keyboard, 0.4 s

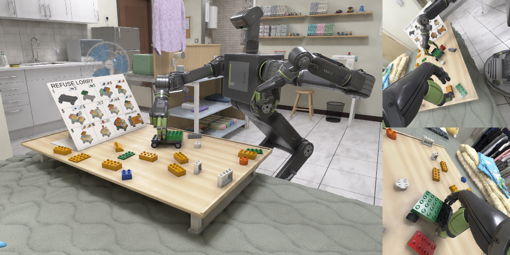R -118 362 1113, -2 100 -1, -5 -1 -100, 75, tips 15 2 124, 24 92 125, 6 92 125, -10 41 59, -22 41 53. L 285 244 1031, 0 100 1, 93 0 -37, 29, tips 15 -25 124, 23 -69 126, 6 -69 125, -10 -40 66, -21 -39 59. Base. Camera 529, 0 29 96, 100 0 0

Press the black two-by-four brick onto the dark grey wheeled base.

R> d1 r20 s1 x23 thumb 0 13 0 index 0 -12 0 middle 0 -12 0 ring 0 -2 5 little 1 -1 6
